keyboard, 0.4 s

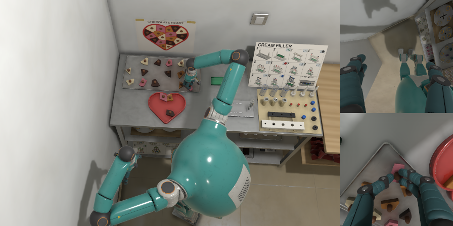R 129 1827 1090, 0 100 1, -72 1 -70, 9, tips 0 -14 146, 12 13 147, -12 12 147. L -187 1638 487, 0 100 0, 50 0 86, 126, tips 0 75 145, 12 -74 147, -12 -74 147. Base. Camera 2661, 0 90 44, 100 0 0

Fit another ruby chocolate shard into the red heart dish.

R> r11 x9 thumb 0 9 -4 index 0 -6 -3 middle 0 -6 -3
